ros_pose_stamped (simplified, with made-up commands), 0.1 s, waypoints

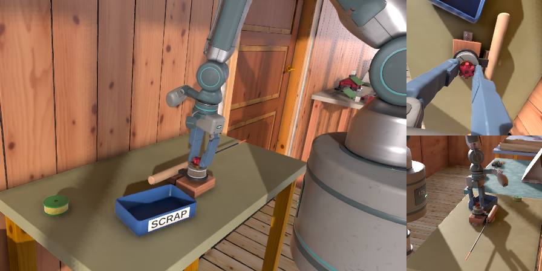R 491 1 92, 13 -3 -99, 97 -19 14, 31. Camera 1 755 466, 50 -80 -32, -82 -56 11
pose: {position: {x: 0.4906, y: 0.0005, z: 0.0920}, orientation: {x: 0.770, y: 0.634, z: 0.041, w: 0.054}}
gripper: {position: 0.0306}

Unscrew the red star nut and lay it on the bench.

pose: {position: {x: 0.4906, y: 0.0064, z: 0.0933}, orientation: {x: 0.660, y: 0.748, z: 0.053, w: 0.042}}
gripper: {position: 0.0000}
